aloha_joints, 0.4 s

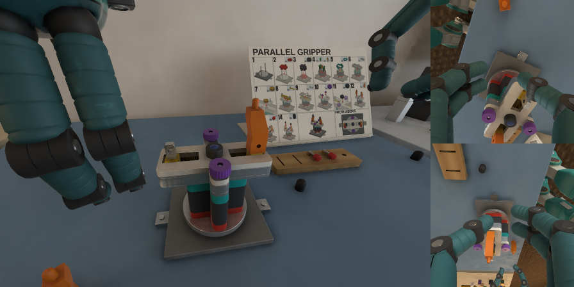R joints 66 94 -43 128 -66 77 47, 344 -250 223, 0 31 -95, -100 -7 -3, 20, tips 0 -19 146, 12 18 147, -12 18 147. L joints 99 48 -75 127 -85 85 121, 314 53 171, 0 -1 -100, 93 36 0, 34, tips 0 26 145, 12 -25 146, -12 -25 146. Torso joints 473. Base. Head -9 30. Camera 197 -15 249, 85 -14 -51, -16 -99 0
[1.734, 0.831, -1.309, 2.218, -1.484, 1.484, 2.118, 0.27, 0.000, 0.026, 0.145, 0.012, -0.025, 0.146, -0.012, -0.025, 0.146, 1.144, 1.642, -0.753, 2.228, -1.161, 1.346, 0.822, 0.16, 0.000, -0.019, 0.146, 0.012, 0.018, 0.147, -0.012, 0.018, 0.147, 0.473, 0.000, 0.000, 0.000, -0.162, 0.532]

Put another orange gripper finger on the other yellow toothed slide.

[1.644, 1.054, -1.365, 2.437, -1.570, 1.426, 2.284, 0.27, 0.000, 0.026, 0.145, 0.012, -0.025, 0.146, -0.012, -0.025, 0.146, 1.146, 1.645, -0.750, 2.230, -1.158, 1.348, 0.822, 0.16, 0.000, -0.019, 0.146, 0.012, 0.018, 0.147, -0.012, 0.019, 0.147, 0.473, 0.000, 0.000, 0.000, -0.160, 0.532]
